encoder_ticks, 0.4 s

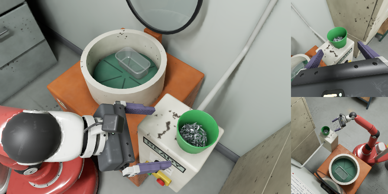R joints -23 0 -50 63 33 65 146, 549 -126 1074, 86 11 -50, 13 -99 0, 110. Torso joints 185. Camera 509 -278 1474, 6 53 -85, 99 -11 1
1787,2053,1475,2770,2422,2792,3708,110,185

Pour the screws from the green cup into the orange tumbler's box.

1809,2128,1484,2788,2494,2731,3675,110,185
